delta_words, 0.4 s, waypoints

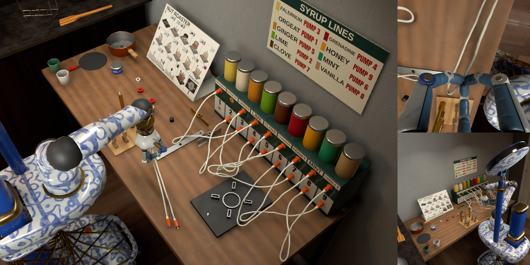R -184 1200 904, 4 100 -6, -96 2 -27, 2, tips 0 -10 133, 7 6 133, -7 5 133. Base. Camera 1324, 0 76 65, 100 0 0

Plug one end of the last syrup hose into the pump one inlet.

R left 6 down 55 away 36 tipaway 2 tipleft 1 close 2t500505497i495495495m504496496
